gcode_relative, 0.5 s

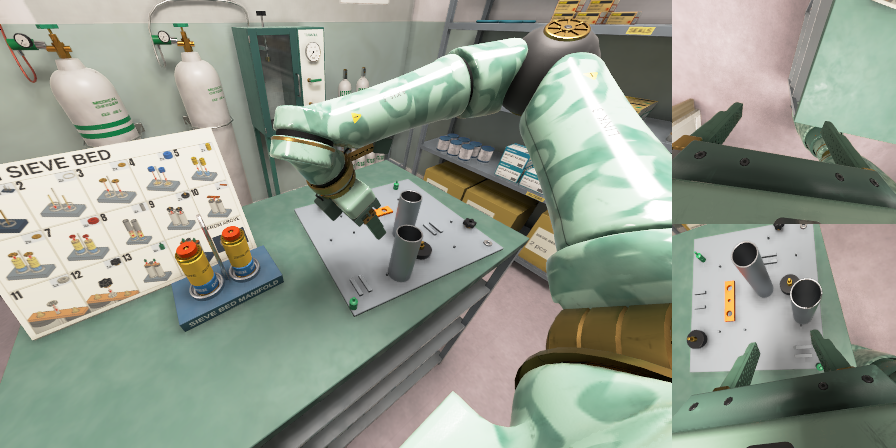R 425 -292 170, 0 -53 -85, -100 2 0, 72. L 410 407 232, 0 0 -100, 0 -100 0, 110. Base. Head -34 40. Camera 162 -47 460, 63 -43 -65, -56 -83 0

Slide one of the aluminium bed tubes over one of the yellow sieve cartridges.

T1 G91 G1 X-41.9 Y-68.4 Z-6.3
